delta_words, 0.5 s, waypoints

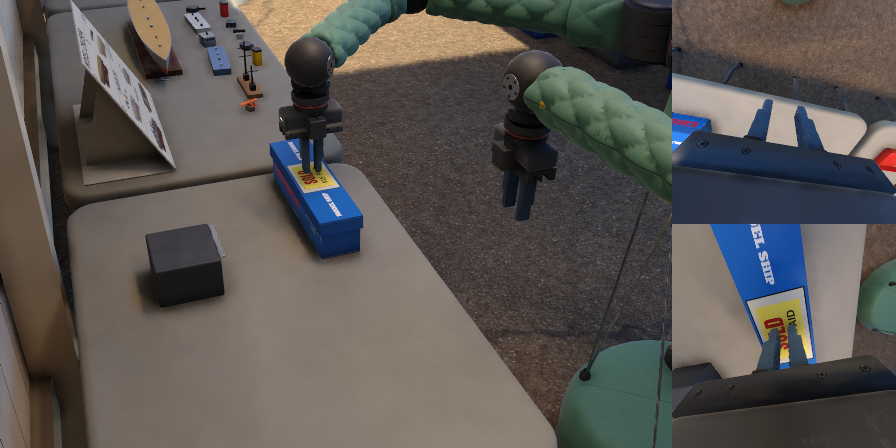R -49 734 1330, 0 100 0, 94 0 33, 12. L 280 654 1052, 0 100 0, 32 0 -95, 32. Camera 836, 0 55 84, 100 0 0

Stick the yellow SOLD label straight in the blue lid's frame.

R left 3 down 12 away 8 open 1 L right 0
